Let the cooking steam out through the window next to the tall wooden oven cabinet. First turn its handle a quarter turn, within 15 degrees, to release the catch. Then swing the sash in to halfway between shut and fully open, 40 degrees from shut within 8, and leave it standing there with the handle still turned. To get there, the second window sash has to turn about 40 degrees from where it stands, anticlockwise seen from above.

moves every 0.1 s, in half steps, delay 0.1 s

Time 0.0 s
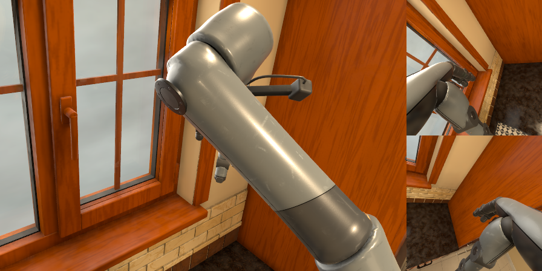C526 R607568376499600501504499600096t517487622i529606624m506607625r482607621e654585308 L514569373500600500497500400096t517513622i529394623m506393625r482393621e560582311

hold
Lt507496501i500497499m500499500
Lt537474501i501488494m500491498r500496499
Lt558444488i503473483m500475493r499487495
Lt552418468i504468476m500467487r497473485
Lt513411454i503476481m500470484r497470480
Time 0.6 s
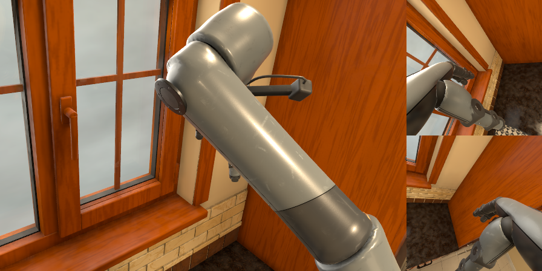C526 R607568376499600501504499600096t517487622i529606624m506607625r482607621e654585308 L514569373500600500497500400091t552490623i530384619m506383623r482388620e560582311

Lt484434462m500478484
Lt481468481i501494494m500490491r499490491
Lt490492496i500499498m500498497
Lt497499500i498516508m500512508r500503503
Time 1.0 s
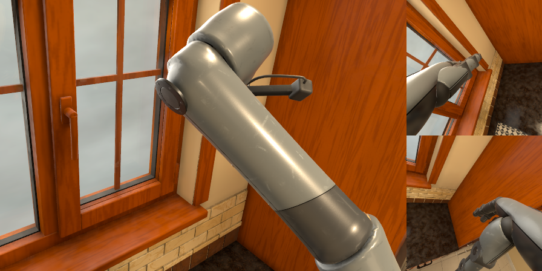C526 R607568376499600501504499600096t517487622i529606624m506607625r482607621e654585308 L514569373500600500497500400029t566401576i533362602m506350604r478359600e560583311

Lt501502502i496541511m500535515r502522513
Lt503503503i495550503m500549508r504545513
Lt503504503i497539494m500547498r505549504
Lm500530494r503538495
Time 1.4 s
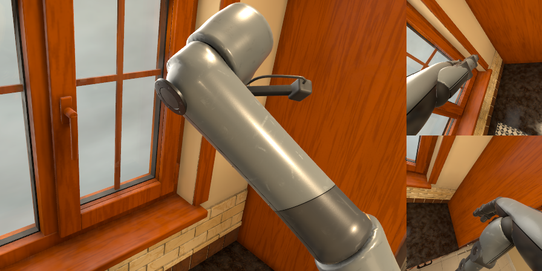C526 R607568376499600501504499600096t517487622i529606624m506607625r482607621e654585308 L514569373500600500497500400000t565402578i529400612m506384618r481381613e560583311

hold
Lm500506498r501508497
Lr500504497
R500494500e500494500 L500494500e500494500
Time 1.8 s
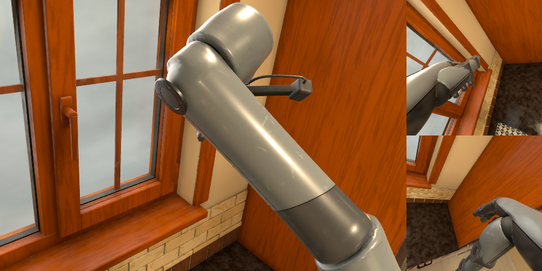C526 R607568376499600501504499600096t517487622i529606624m506607625r482607621e654585308 L514569373500600500497500400000t566405579i527419605m506414612r484419608e560582311

R500482500e500482500 L500482500e500482500
R500466500e496468501 L500466500e498468501
R502452499e482466503 L499452498e490460501
R501448498e470468505 L499448498e485460500
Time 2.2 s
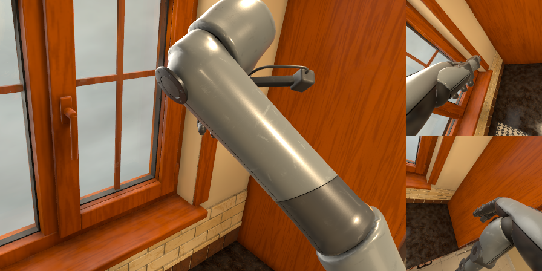C526 R607564376499600501504499600096t517487622i529606624m506607625r482607621e653581308 L514565373500600500497500400000t566405579i527419605m506415611r484421605e560579311

R498454499e476468503 L499454498e492460500
R498460501e496462501 L500460500e500460500
R501464502e514454498 L501464502e506458500
R502474501e538446495 L502474501e520458498
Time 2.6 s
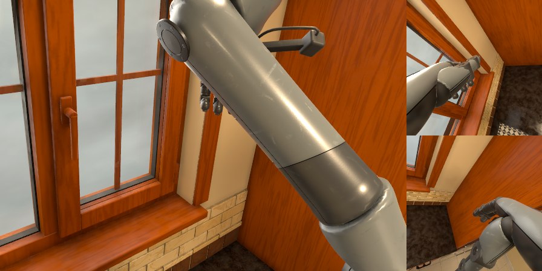C526 R607554376499600501504499600096t517487622i529606624m506607625r482607621e649574309 L514554373500600500497500400000t566405579i527419605m506415611r484421605e558570311

R504488499
hold
L502498499
hold
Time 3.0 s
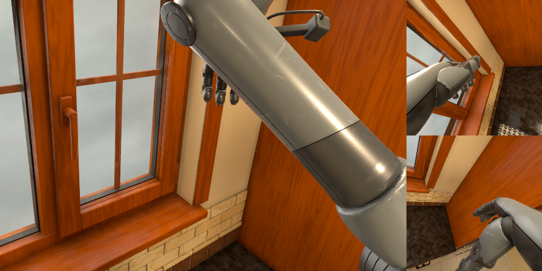C526 R608550376499600501504499600096t517487622i529606623m506607625r482607621e654567308 L515551373500600500497500400000t566405579i527419605m506415611r484421605e561565311

hold
L482508510500506508500
L472516519501514518500
L461524529500520527500
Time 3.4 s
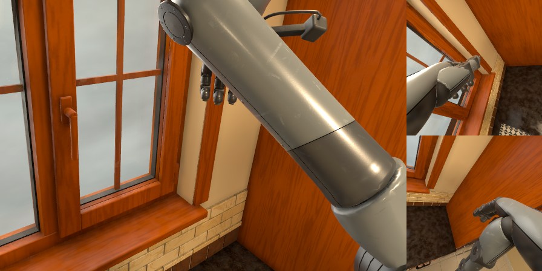C526 R607550376499600501504499600096t517487622i529606623m506607625r482607621e654567308 L513552374497600500495500400000t566405579i527419605m506415611r484421605e560565311

L449530537499522536500
L438538544495524545500
L433542548491526551500
L435542547487528552500
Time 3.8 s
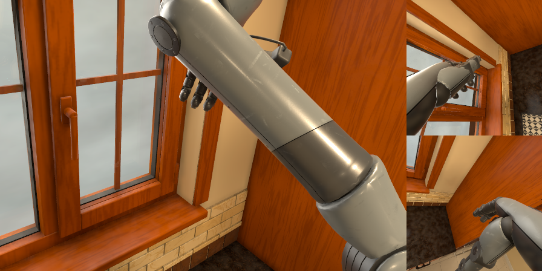C526 R607550376499600501504499600096t517487622i529606623m506607625r482607621e654567308 L501558381471596501480495402000t566405579i527419605m506415611r484421605e558567316

L440540544482528551500
L447538539478526551500
L453536538474524552500e513514529
L458534534472524551500
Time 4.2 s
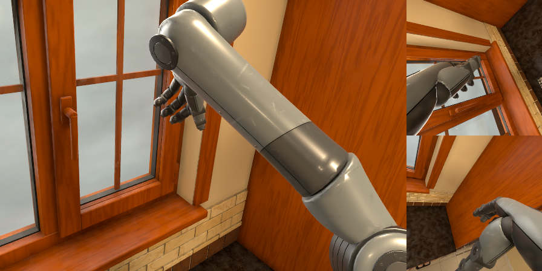C526 R607550376499600501504499600096t517487622i529606623m506607625r482607621e654567308 L486567391437578498466471410000t566405579i527419605m506415611r484421605e559571323

L461532531471524549500
L463532530469524547500
L463532528466526546500
L464532526465524544500
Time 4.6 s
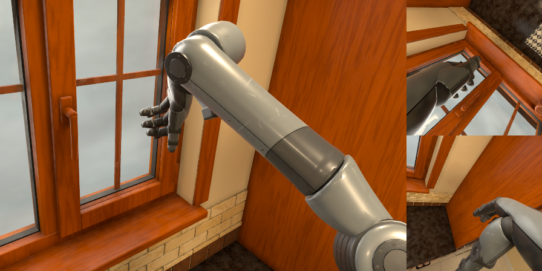C526 R607550376499600501504499600096t517487622i529606623m506607625r482607621e654567308 L476573398413549498468439427000t566405579i527419605m506415611r484421605e563574330

L465532523465524544500
L469528522465524544500
L471528521465524542500
L470528520465524542500e520510511
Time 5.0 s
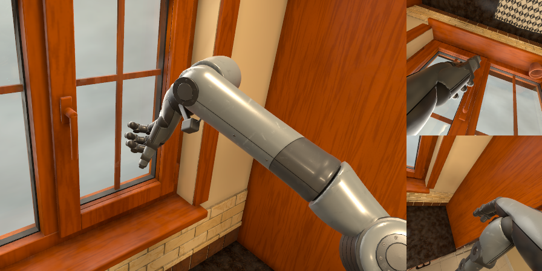C526 R607550376499600501504499600096t517487622i529606623m506607625r482607621e654567308 L468579404402518506481414452000t566405579i527419605m506415611r484421605e569578335

L470528518463524543500e519508507
L472526517463524543500e517508507
L470528518463524543500
L470526520463524543500
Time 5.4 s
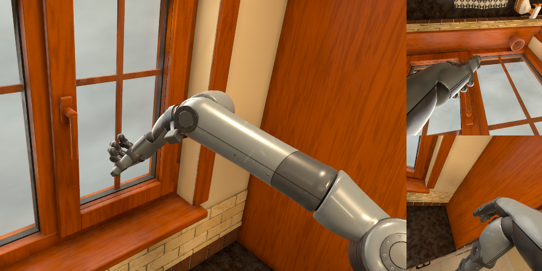C526 R607550376499600501504499600096t517487622i529606623m506607625r482607621e654567308 L461584409403490523505402480000t566405579i527419605m506415611r484421605e573581337

L470526518463524543500
L470526518462522541500
L470526518462522541500
L470526518462522541500
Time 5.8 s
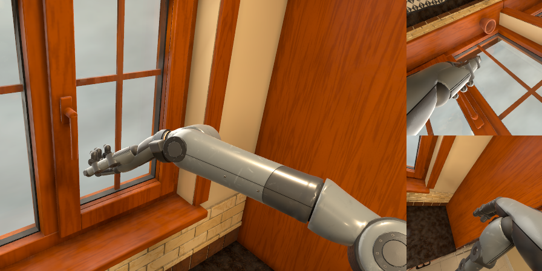C526 R607550376499600501504499600096t517487622i529606623m506607625r482607621e654567308 L455589414416470545535406504000t566405579i527419605m506415611r484421605e572582339

L469528516460520541500
L470526518459520542500
L470526520458518540500
L471526521457516538500
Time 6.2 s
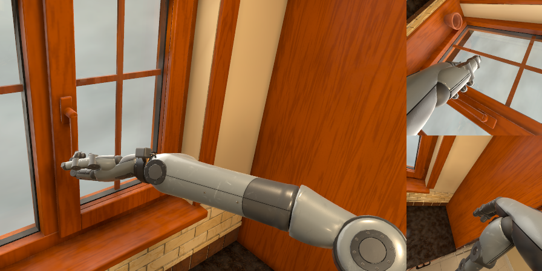C526 R607550376499600501504499600096t517487622i529606623m506607625r482607621e654567308 L449595419436464568564427522000t566405579i527419605m506415611r484421605e567584341

L474526523455514539500
L474526523452510536500
L475526522452508534500
L481522520458508528500
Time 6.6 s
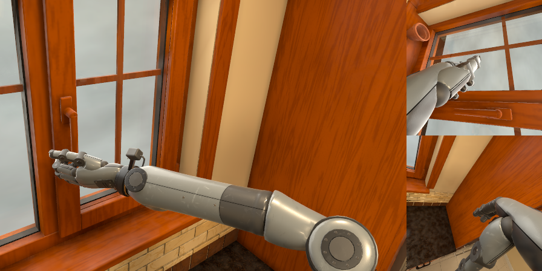C526 R607550376499600501504499600096t517487622i529606623m506607625r482607621e654567308 L443601424453475585584459534000t566405579i527419605m506415611r484421605e560589346

L486518515464506519500
L493512511473504515500
L495508506482502510500
L499502502490500503500
